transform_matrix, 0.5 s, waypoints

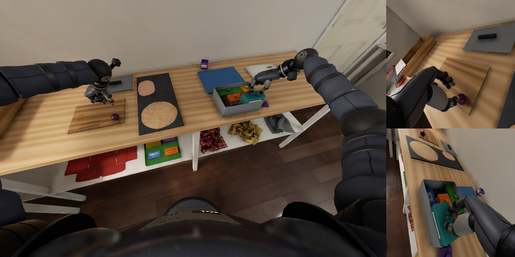R 649 -359 125, -1 2 -100, 56 83 1, 14, tips 15 34 125, 23 62 125, 7 63 125, -10 43 56, -22 42 51. L 616 397 124, 2 0 -100, -35 -94 -1, 26, tips 15 -26 124, 23 -67 126, 7 -68 126, -10 -40 66, -21 -39 59. Base. Camera 123 -3 572, 57 -3 -82, -5 -100 0
right matrix: -0.826 0.564 -0.012 0.649 0.564 0.826 0.018 -0.359 0.020 0.008 -1.000 0.125; gripper: 0.014; thumb: 0.015 0.034 0.125; index: 0.023 0.062 0.125; middle: 0.007 0.063 0.125; ring: -0.010 0.043 0.056; little: -0.022 0.042 0.051
left matrix: 0.938 -0.346 0.019 0.616 -0.346 -0.938 0.001 0.397 0.018 -0.007 -1.000 0.124; gripper: 0.026; thumb: 0.015 -0.026 0.124; index: 0.023 -0.067 0.126; middle: 0.007 -0.068 0.126; ring: -0.010 -0.040 0.066; little: -0.021 -0.039 0.059
base: 0.000 0.000 0.000

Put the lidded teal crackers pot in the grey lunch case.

right matrix: -0.826 0.564 -0.013 0.648 0.564 0.826 0.018 -0.359 0.020 0.007 -1.000 0.107; gripper: 0.000; thumb: 0.017 0.044 0.122; index: 0.022 0.055 0.123; middle: 0.007 0.060 0.124; ring: -0.011 0.042 0.056; little: -0.022 0.042 0.050
left matrix: 0.938 -0.346 0.020 0.615 -0.346 -0.938 0.001 0.397 0.018 -0.008 -1.000 0.124; gripper: 0.027; thumb: 0.015 -0.027 0.124
